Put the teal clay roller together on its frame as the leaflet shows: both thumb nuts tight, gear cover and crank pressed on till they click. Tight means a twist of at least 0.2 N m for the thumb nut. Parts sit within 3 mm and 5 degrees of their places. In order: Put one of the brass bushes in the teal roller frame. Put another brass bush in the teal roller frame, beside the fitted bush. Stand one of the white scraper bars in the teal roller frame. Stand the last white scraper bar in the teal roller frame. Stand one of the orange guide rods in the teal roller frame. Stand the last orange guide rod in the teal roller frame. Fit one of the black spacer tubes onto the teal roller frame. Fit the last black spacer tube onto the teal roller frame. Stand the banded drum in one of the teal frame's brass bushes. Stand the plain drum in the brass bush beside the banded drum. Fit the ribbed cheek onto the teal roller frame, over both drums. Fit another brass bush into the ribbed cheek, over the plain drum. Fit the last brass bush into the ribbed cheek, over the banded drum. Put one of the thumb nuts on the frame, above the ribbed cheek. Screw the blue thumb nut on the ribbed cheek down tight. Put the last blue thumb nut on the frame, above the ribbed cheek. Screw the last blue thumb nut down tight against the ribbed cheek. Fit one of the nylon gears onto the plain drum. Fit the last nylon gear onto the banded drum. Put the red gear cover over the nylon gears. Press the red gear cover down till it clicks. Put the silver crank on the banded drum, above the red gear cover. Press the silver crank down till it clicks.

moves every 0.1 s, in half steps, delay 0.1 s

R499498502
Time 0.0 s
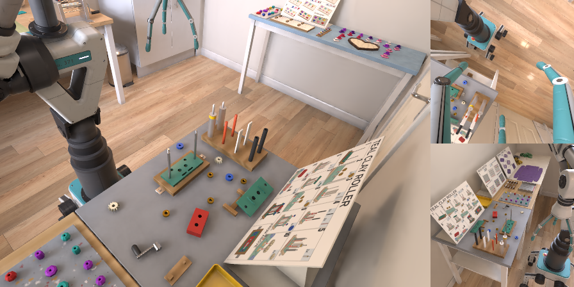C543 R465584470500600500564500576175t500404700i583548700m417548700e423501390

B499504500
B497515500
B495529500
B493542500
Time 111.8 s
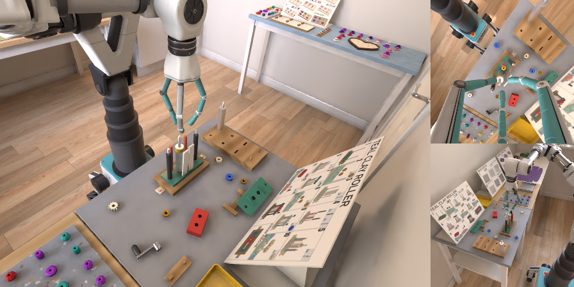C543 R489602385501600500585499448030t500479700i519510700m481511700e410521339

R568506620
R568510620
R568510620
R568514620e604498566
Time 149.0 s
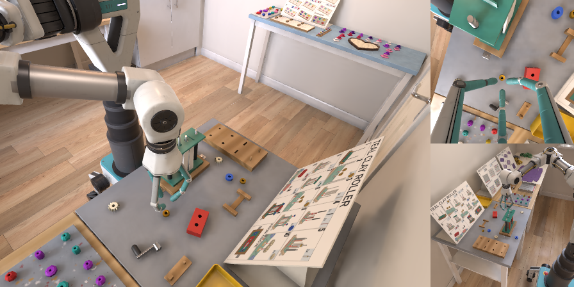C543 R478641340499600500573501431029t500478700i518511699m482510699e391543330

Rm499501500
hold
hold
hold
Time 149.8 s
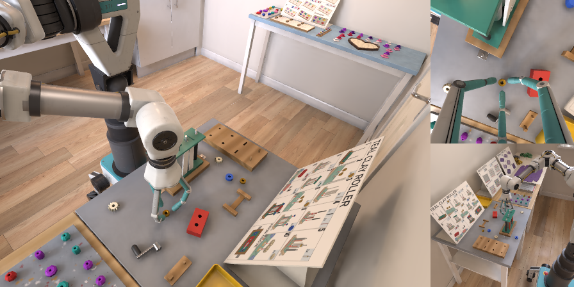C543 R478649340500600500572500431031t500478700i519511699m481511699e392545330

R499516502
hold
hold
hold
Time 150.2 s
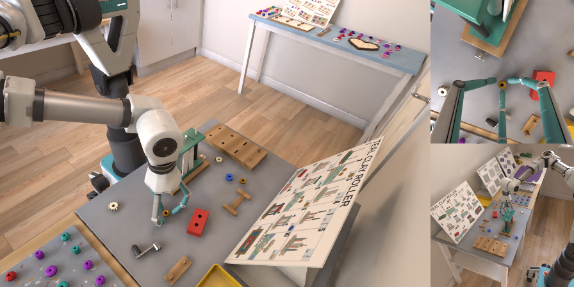C543 R478651340500600500572500431031t500478700i519511699m481511699e392546330

R499498504t500503500i498499500m502499500
Rt500506500i496497500m504498500
Rm504498500
Rt500506500i496498500m504498500
Rt500506500i496498500m504498500
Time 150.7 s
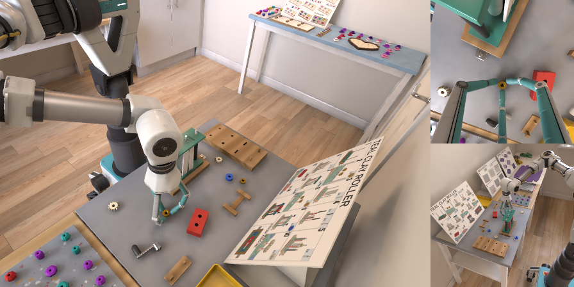C543 R478651340500600500572500431020t500485700i514508699m485509699e392546330

Rt500506500i496498500m504498500
Rt500501500i499500500m500499500
Rt500504498i494497498m506496498
R499494502
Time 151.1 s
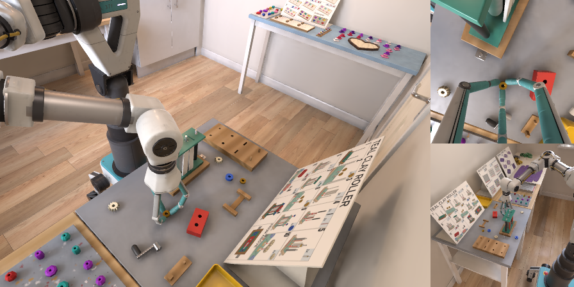C543 R478651340500600500572500431016t500488700i513508700m486508700e392546330

R499474502t500506498i494496498m507496498
R500446503t500505499
R502414507
R504392514m506496498
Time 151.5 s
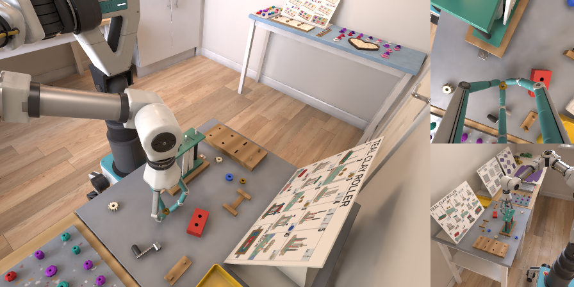C543 R478643340500600500572500431015t500488700i512507700m487508700e390544330

R507380526
R508380540e497442510
R511386556
R515392567
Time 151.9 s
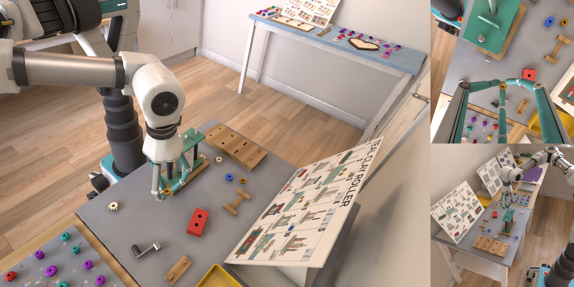C543 R479621347500600500572500431015t500488700i512507700m487508700e390534331

R518404582
R522414590
R525428603e548452521
R525438608e551452523
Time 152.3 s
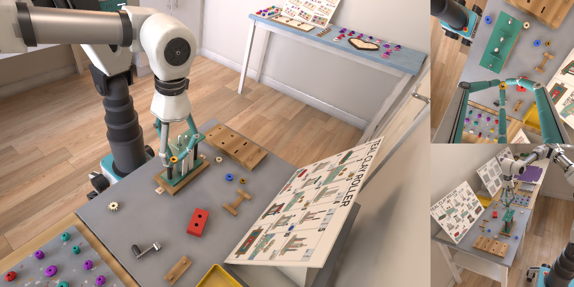C543 R483607363500600500572500431015t500488700i512507700m487508700e396526334

R527454612e555458524
R524470610
R519490585
R511512556i493498498
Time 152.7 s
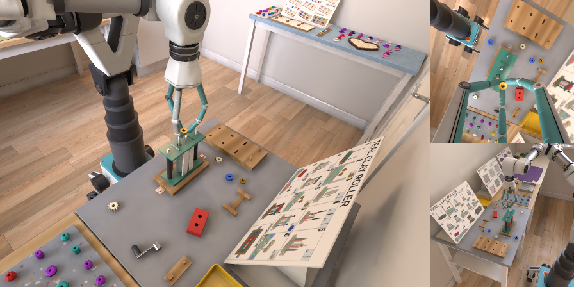C543 R487603378500600499572500431015t500488700i512507700m487508700e406519339

R504532529
R501542514
R501532506
hold
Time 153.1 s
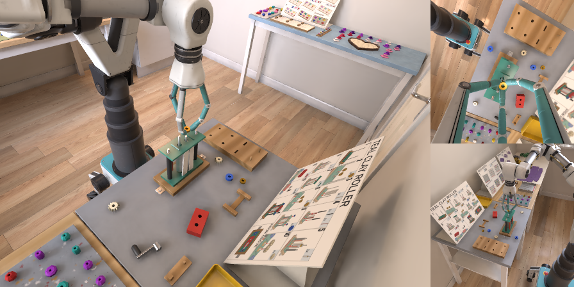C543 R488609382500600500572500431015t500489700i512508700m486508700e409522338

hold
Ri494496498m507497498
hold
hold
